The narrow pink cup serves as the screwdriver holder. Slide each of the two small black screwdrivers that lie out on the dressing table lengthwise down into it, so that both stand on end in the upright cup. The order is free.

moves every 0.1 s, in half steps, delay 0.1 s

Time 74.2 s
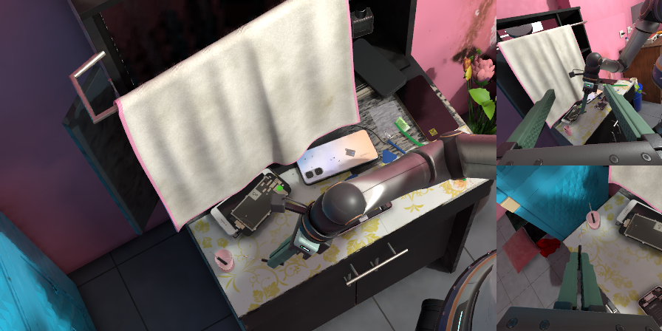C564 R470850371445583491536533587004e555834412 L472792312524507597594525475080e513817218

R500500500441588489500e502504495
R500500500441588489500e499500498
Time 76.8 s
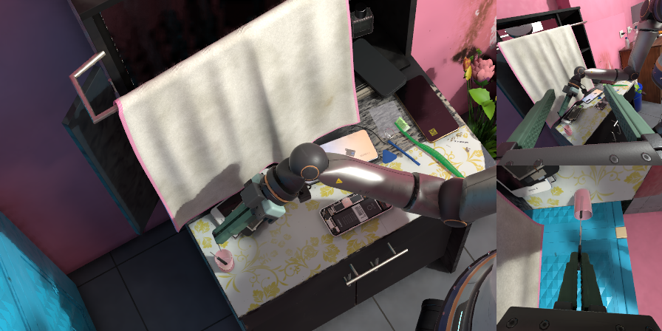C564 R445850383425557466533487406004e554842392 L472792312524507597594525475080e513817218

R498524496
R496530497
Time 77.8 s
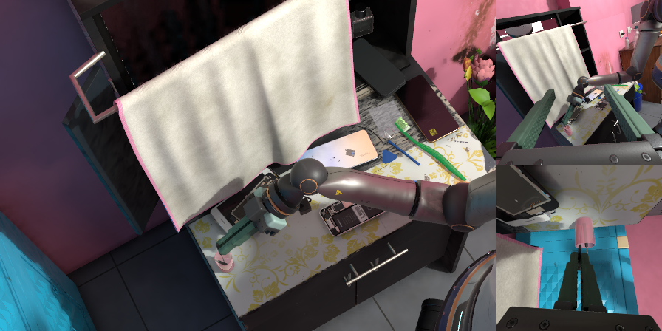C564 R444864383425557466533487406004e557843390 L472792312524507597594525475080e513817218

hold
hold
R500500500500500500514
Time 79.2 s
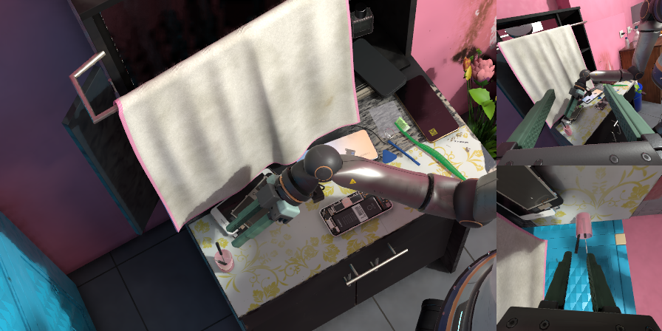C564 R452855387425557466533487406029e563844392 L472792312524507597594525475080e513817218

R538430517500498500540
R527446513500500500533
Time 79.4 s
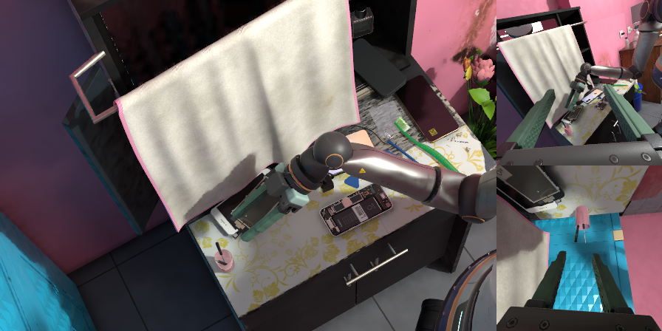C564 R457848389426557466533487406047e564844395 L472792312524507597594525475080e513817218

R515466508
R507482505
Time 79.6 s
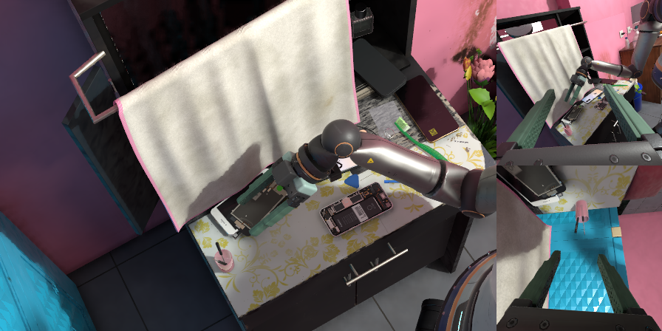C564 R460841390425557466533487406065e564844397 L472792312524507597594525475080e513817218

hold
hold
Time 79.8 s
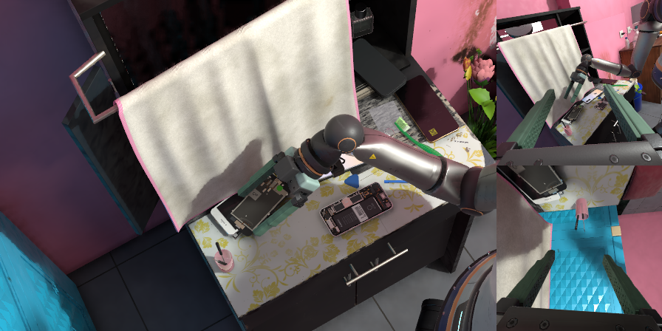C564 R461839391425557466533487406080e564843398 L472792312524507597594525475080e513817218

hold
hold
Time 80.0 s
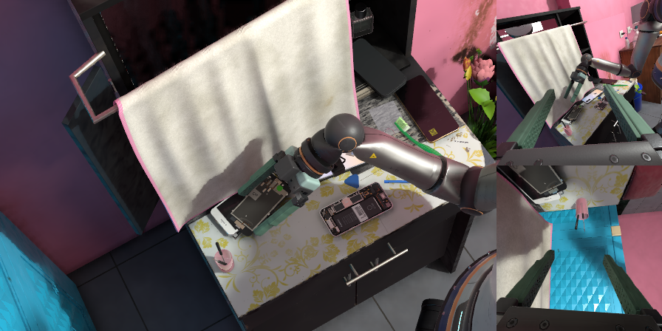C564 R461839391425557466533487406080e564843398 L472792312524507597594525475080e513817218

hold
hold
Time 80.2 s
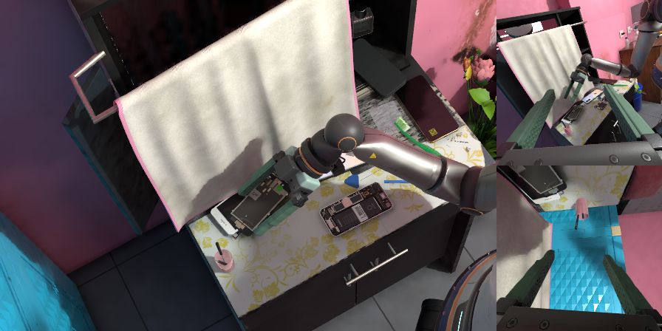C564 R461839391425557466533487406080e564843398 L472792312524507597594525475080e513817218

hold
hold
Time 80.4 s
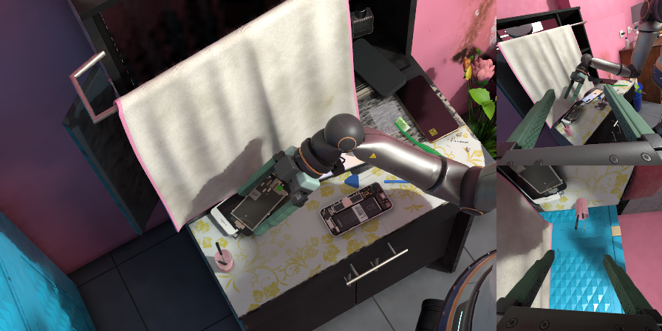C564 R461839391425557466533487406080e564843398 L472792312524507597594525475080e513817218

hold
hold
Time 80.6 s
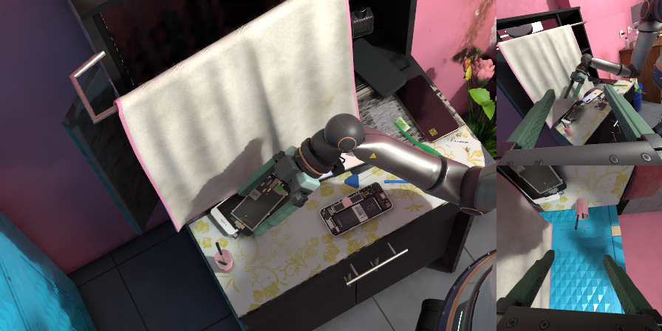C564 R461839391425557466533487406080e564843398 L472792312524507597594525475080e513817218

done
